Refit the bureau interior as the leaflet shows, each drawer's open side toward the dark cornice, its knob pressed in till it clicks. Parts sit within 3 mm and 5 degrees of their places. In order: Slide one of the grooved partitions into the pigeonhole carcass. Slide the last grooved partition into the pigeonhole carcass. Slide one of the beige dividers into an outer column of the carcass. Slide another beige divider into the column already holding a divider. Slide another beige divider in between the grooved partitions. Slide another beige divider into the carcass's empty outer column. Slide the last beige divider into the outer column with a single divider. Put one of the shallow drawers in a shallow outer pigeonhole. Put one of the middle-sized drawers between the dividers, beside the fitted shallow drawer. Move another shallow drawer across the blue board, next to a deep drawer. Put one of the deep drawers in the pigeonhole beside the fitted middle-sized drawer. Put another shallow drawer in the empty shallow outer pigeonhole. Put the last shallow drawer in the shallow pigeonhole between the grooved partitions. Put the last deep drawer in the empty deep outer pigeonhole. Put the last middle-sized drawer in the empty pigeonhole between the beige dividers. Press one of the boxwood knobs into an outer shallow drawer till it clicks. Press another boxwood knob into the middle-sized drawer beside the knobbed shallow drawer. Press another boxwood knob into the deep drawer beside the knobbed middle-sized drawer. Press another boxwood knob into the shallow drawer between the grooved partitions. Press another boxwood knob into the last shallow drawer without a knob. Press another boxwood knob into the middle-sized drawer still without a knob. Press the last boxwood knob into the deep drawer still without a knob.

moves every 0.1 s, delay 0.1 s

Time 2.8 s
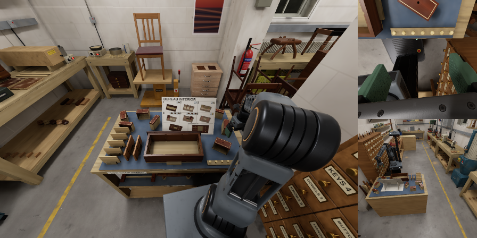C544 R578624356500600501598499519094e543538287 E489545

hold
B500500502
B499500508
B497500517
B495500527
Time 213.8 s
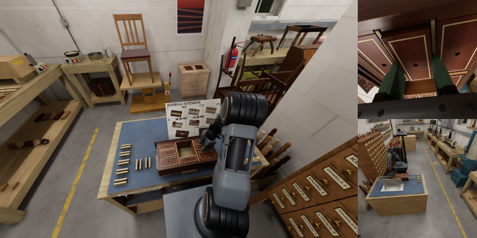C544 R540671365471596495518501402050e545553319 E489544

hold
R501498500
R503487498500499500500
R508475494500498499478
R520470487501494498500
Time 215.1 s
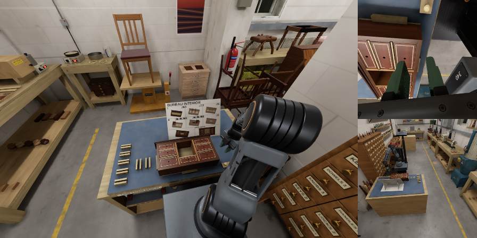C544 R568648347484599493546501411029e548541295 E489544

R511537494500497498500
R505542496
R503541498500499500500
R502540499500499500500
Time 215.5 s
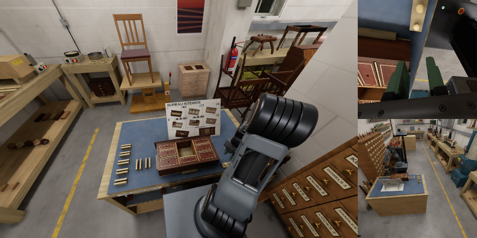C544 R574662343487599492552500415029e554545302 E489544

R501538499
R500533499
R500526499
R500515500
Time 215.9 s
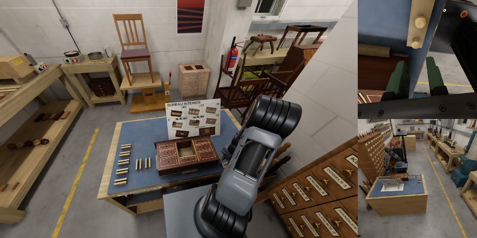C544 R575679342487599492553500415029e561553313 E489544

hold
hold
hold
R503509502
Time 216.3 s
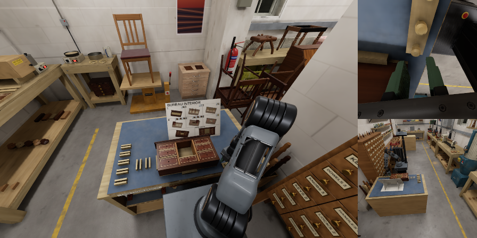C544 R575683342487599492553500415029e563556316 E489544

R506518503
R505519502
R501514501
R500508500
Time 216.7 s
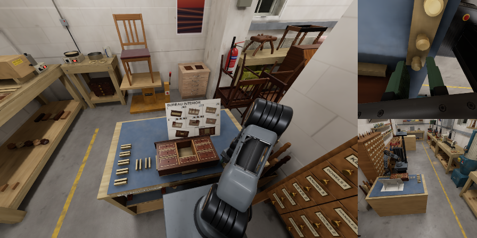C544 R576689343487599492553500415029e566560320 E489544

R500503500
hold
R500499500500500500471
hold
R500500500
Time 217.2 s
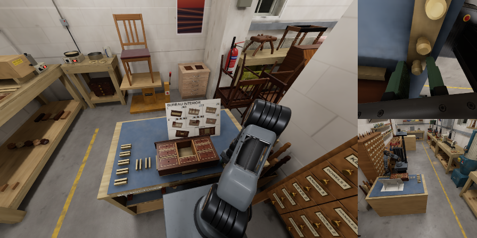C544 R577690343487599492553500415029e567562321 E489544

hold
hold
hold
hold
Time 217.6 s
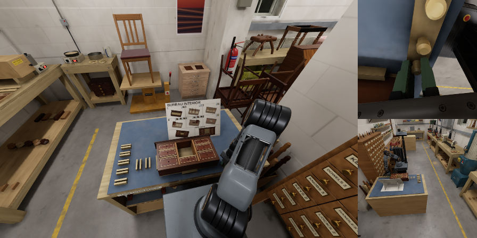C544 R577691343487599492553500415014e567562321 E489544

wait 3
R500486500
R499470500
R496458501
R491454502
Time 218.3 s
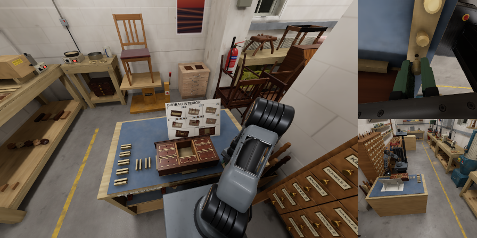C544 R576684343487599492553500415014e564557317 E489544

R483454504
R474459506
R464471509
R456484511
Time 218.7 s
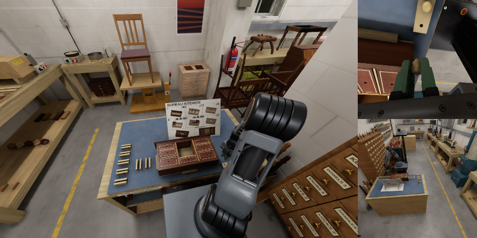C544 R569665345488599493553500415014e553546305 E489544

R451493511
R450498512
R449500512
R449501512
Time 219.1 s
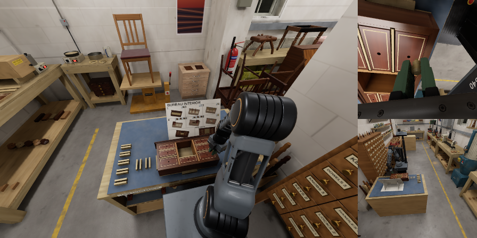C544 R546660350488599492553500415014e541543304 E489544

R449501512
R449501513
R449501513
R449501512
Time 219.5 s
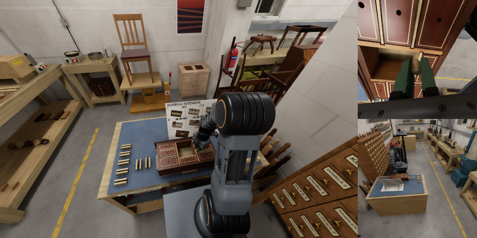C544 R527660355488599492553500415014e535544306 E489544

R449500512
R449500512
R449501512
R450502512
